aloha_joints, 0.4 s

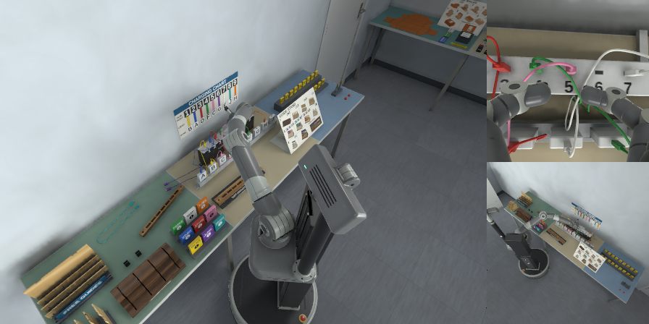R joints 53 63 -43 65 61 59 -3, 353 -784 181, 41 -39 -83, -62 -78 6, 32, tips 0 -31 158, 30 125 157, 0 24 160, -30 125 157. Torso joints 796. Base. Camera 154 574 1442, 5 -64 -76, -100 -7 0
[0.931, 1.091, -0.756, 1.131, 1.060, 1.027, -0.047, 0.21, 0.000, -0.031, 0.158, 0.030, 0.125, 0.157, 0.000, 0.024, 0.160, -0.030, 0.125, 0.157, 0.796, 0.000, 0.000, 0.000]

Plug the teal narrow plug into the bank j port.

[0.804, 0.841, -0.764, 1.462, 0.984, 1.046, -0.306, 0.19, 0.000, -0.027, 0.158, 0.030, 0.126, 0.156, 0.000, 0.025, 0.160, -0.030, 0.124, 0.157, 0.797, 0.000, 0.000, 0.000]
